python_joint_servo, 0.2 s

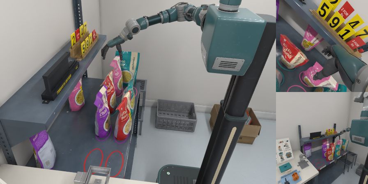R joints 60 74 -75 102 61 -40 28, 556 -329 293, 6 1 -100, 98 18 6, 90, tips 15 -5 125, 21 100 125, 4 99 125, -13 99 122, -28 100 105. Torso joints 789. Base. Camera 302 862 850, 6 -83 -55, -99 -11 5
arm.servo_j([1.040, 1.296, -1.312, 1.781, 1.061, -0.697, 0.481])
arm.gripper.move(0.090)
arm.move_thumb(0.015, -0.005, 0.125)
arm.move_index(0.021, 0.100, 0.125)
arm.move_middle(0.004, 0.099, 0.125)
arm.move_ring(-0.013, 0.099, 0.122)
arm.move_little(-0.028, 0.100, 0.105)
torso.move(0.789)
base.move(0.000, 0.000, 0.000)

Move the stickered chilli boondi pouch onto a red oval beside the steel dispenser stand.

arm.servo_j([1.038, 1.298, -1.313, 1.778, 1.065, -0.693, 0.476])
arm.gripper.move(0.089)
arm.move_index(0.021, 0.099, 0.125)
base.move(0.000, 0.056, 0.002)
